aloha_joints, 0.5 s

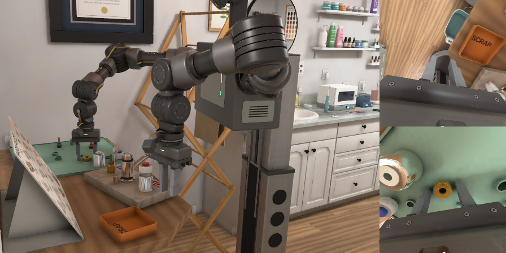R joints 93 37 -123 88 -59 3 -118, 544 -341 22, 0 0 -100, 98 -19 0, 54. L joints 121 56 -130 129 -69 5 3, 401 375 165, 0 0 -100, 43 -90 0, 28. Torso joints 783. Base. Camera 662 1221 550, -33 -91 -24, -94 34 3
[2.105, 0.977, -2.261, 2.252, -1.208, 0.081, 0.060, 0.25, 1.617, 0.650, -2.147, 1.537, -1.027, 0.055, -2.060, 0.49, 0.783, 0.000, 0.000, 0.000]

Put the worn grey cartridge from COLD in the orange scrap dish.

[2.056, 0.851, -2.203, 2.299, -1.176, 0.070, 0.233, 0.25, 1.566, 0.674, -2.042, 1.523, -1.100, 0.022, -1.542, 0.49, 0.783, 0.000, 0.000, 0.000]
